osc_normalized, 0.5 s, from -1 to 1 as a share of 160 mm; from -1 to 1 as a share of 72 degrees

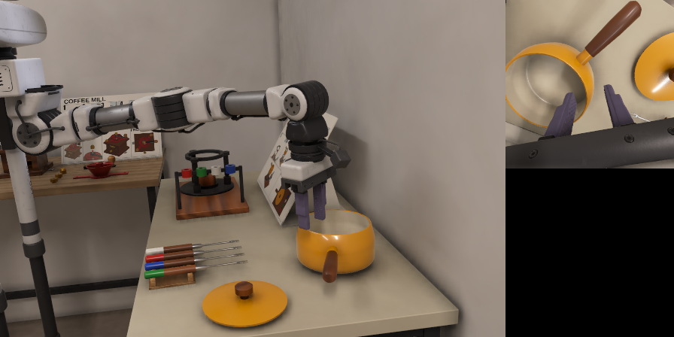R 824 -382 122, 4 4 -100, -76 -65 -6, 40. Base. Camera 626 -1205 445, 11 96 -25, 99 -12 -6

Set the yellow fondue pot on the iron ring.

[0.020, 0.016, -0.314, 0.000, 0.000, -0.007, 0.27, 0.000, 0.000, 0.000]
